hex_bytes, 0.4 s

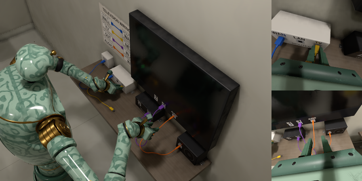R 75 1121 747, 58 63 51, 66 0 -75, 31. L -117 1314 1179, 60 65 47, 61 1 -79, 14. Base. Camera 2169, -1 75 66, 100 1 0

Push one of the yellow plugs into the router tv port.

800800800800800800B8482A800830800800800FFD800800800
